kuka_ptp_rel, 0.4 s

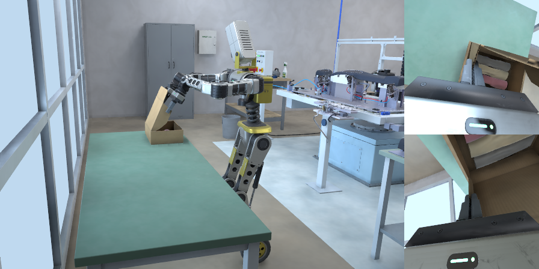R joints 83 36 -79 102 -126 81 68, 561 -131 198, 58 1 -81, 4 100 4, 3. L joints 87 33 -85 102 55 -84 78, 550 115 199, 58 4 -82, 12 -99 4, 3. Torso joints 455. Base. Camera 805 2171 580, -21 -95 -25, -98 22 2

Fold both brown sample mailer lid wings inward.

R: PTP_REL {A1 -2.79, A2 2.89, A3 -1.80, A4 7.14, A5 -8.84, A6 -1.97, A7 5.89}
R: GRIP(3.2)
L: PTP_REL {A1 -2.26, A2 1.90, A3 -2.27, A4 6.76, A5 -8.97, A6 0.80, A7 6.24}
L: GRIP(3.3)
